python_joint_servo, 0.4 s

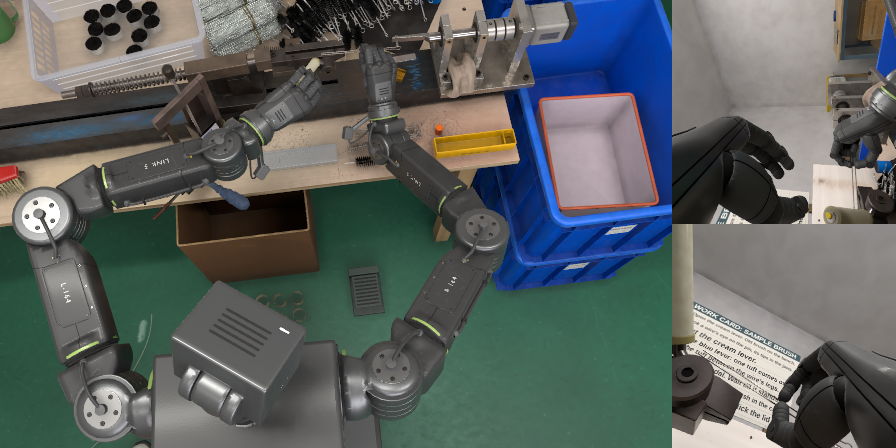R joints 73 43 -91 75 -74 -56 160, 743 -246 936, 97 24 -5, 9 -15 98, 0, tips 15 32 90, 16 46 91, 5 37 59, -8 34 52, -18 34 48. L joints 102 23 -94 101 15 -30 38, 610 -128 1024, 85 -26 -46, 1 88 -48, 26, tips 13 -20 104, 18 -59 105, 3 -59 105, -10 -59 102, -23 -61 92. Torso joints 557. Base. Camera 0 -175 1983, 34 1 -94, -8 -100 -4
right.servo_j([1.266, 0.755, -1.587, 1.307, -1.287, -0.973, 2.800])
right.gripper.move(0.000)
right.move_thumb(0.015, 0.032, 0.090)
right.move_index(0.016, 0.046, 0.091)
right.move_middle(0.005, 0.037, 0.059)
right.move_ring(-0.008, 0.034, 0.052)
right.move_little(-0.018, 0.034, 0.048)
left.servo_j([1.777, 0.400, -1.635, 1.761, 0.267, -0.523, 0.665])
left.gripper.move(0.026)
left.move_thumb(0.013, -0.020, 0.104)
left.move_index(0.018, -0.059, 0.105)
left.move_middle(0.003, -0.059, 0.105)
left.move_ring(-0.010, -0.059, 0.102)
left.move_little(-0.023, -0.061, 0.092)
torso.move(0.557)
base.move(0.000, 0.000, 0.000)

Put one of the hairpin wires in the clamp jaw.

right.servo_j([1.262, 0.726, -1.573, 1.272, -1.264, -0.977, 2.782])
right.move_thumb(0.015, 0.033, 0.090)
right.move_index(0.016, 0.045, 0.091)
right.move_middle(0.005, 0.037, 0.060)
left.move_thumb(0.013, -0.020, 0.105)
left.move_index(0.018, -0.058, 0.105)
left.move_middle(0.004, -0.059, 0.105)
